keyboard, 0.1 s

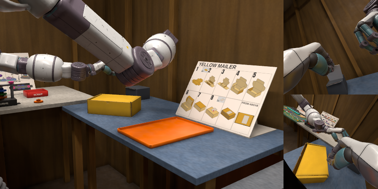R -31 183 1446, -26 97 -5, -77 -17 62, 0, tips 19 57 151, 31 63 154, 6 62 153. L -130 175 1609, 69 54 48, -34 83 -44, 0, tips 21 -50 153, 30 -64 155, 6 -68 154. Base. Camera 362, 0 19 98, 100 0 0

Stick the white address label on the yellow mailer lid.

L> a2 r1 s22 q2
